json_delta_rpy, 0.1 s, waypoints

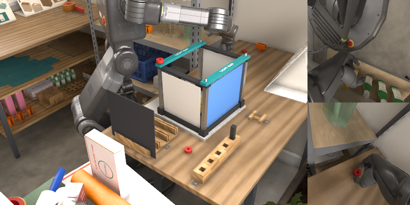R 546 -20 815, 0 0 -100, 48 88 0, 11, tips 15 29 124, 15 67 125, 6 44 64, -10 41 57, -22 41 52. L 56 309 388, 14 72 -68, -8 69 72, 27, tips 15 -17 124, 15 -76 126, 7 -44 74, -10 -40 66, -21 -39 59. Base. Camera -322 -1467 1629, 24 79 -56, 95 -32 -5

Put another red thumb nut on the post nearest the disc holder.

{"right": {"position": {"x": -1.3, "y": -6.7, "z": 24.8}, "grip": 0.00, "thumb": {"thumb_x": 0.6, "thumb_y": 11.5, "thumb_z": -3.6}, "index": {"index_x": 1.5, "index_y": -12.5, "index_z": -3.4}, "middle": {"middle_x": 0.0, "middle_y": 0.4, "middle_z": -0.8}, "ring": {"ring_x": -0.5, "ring_y": 0.5, "ring_z": -0.4}, "little": {"little_x": 0.3, "little_y": 0.2, "little_z": -0.6}}, "left": {"position": {"x": 0.4, "y": 0.0, "z": 0.0}, "thumb": {"thumb_x": 0.1, "thumb_y": -0.8, "thumb_z": 0.0}, "index": {"index_x": 0.3, "index_y": 0.2, "index_z": -0.7}, "middle": {"middle_x": 0.0, "middle_y": 0.0, "middle_z": 0.1}, "ring": {"ring_x": 0.1, "ring_y": 0.1, "ring_z": -0.7}, "little": {"little_x": 0.3, "little_y": 0.1, "little_z": 0.1}}, "base": {"forward": 0.0, "left": 0.1, "turn_left": 0.0}}
